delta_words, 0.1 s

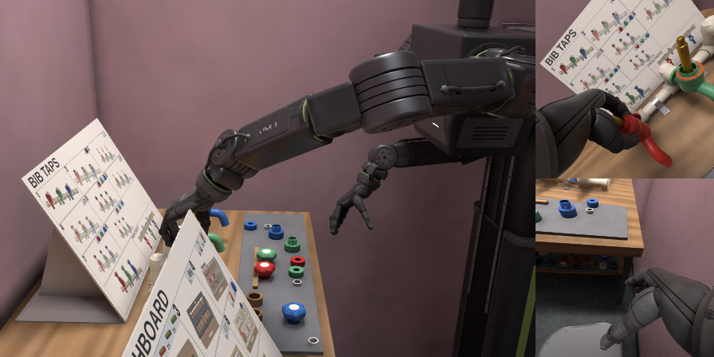R 231 594 1327, 8 84 -53, -88 31 36, 81, tips 13 -10 103, 18 89 104, 3 90 105, -11 90 102, -24 88 86. L -133 451 922, 2 100 -1, 99 -2 -11, 28, tips 14 -19 104, 21 -59 105, 5 -60 104, -8 -34 49, -18 -33 44. Camera 570, 1 33 94, 100 -3 0

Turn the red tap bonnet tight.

R right 0 L left 2 up 1 tipaway 1 cw 25 tipleft 1 close 15t502472490i498515495m500510496r500500500l500499499
